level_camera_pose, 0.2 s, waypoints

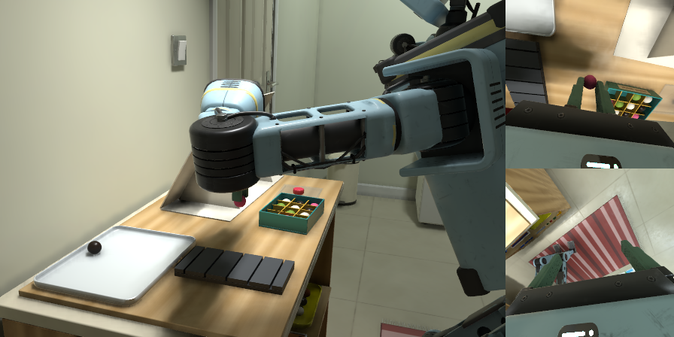R 471 208 1482, 1 100 0, 63 -1 78, 110. L -20 319 940, 0 100 0, 40 0 92, 22. Base. Camera 423, 1 27 96, 100 -2 0
R618552621501600500563499578110 L495580485500600500540500592022 B500500500

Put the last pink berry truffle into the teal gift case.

L504580495500600500540500592018
